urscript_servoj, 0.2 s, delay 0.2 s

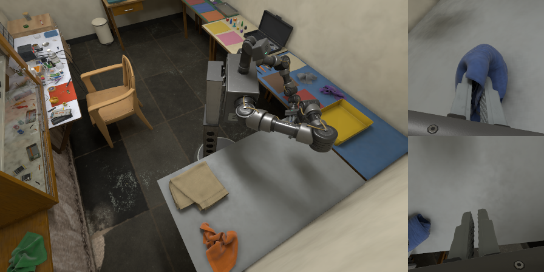R joints 105 34 -101 131 -79 8 58, 413 -211 977, 0 0 -100, -78 -62 -1, 7. L joints 73 26 -125 76 10 36 -162, 524 34 802, -10 -91 -40, -67 36 -65, 11. Torso joints 733. Base. Camera -115 -977 2038, -3 56 -83, 100 7 1
servoj([1.8388, 0.5865, -1.7701, 2.2849, -1.3849, 0.1320, 1.0202]) # right
rq_move(238) # right
servoj([1.2685, 0.4463, -2.1835, 1.3292, 0.1676, 0.6211, -2.8329]) # left
rq_move(228) # left
set_torso([0.733])
set_base([0.000, 0.000, 0.0000])

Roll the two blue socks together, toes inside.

servoj([1.8384, 0.5872, -1.7693, 2.2843, -1.3848, 0.1327, 1.0191]) # right
rq_move(235) # right
servoj([1.2732, 0.4452, -2.1872, 1.3363, 0.1640, 0.6101, -2.8368]) # left
rq_move(157) # left
set_base([0.000, 0.000, 0.0004])
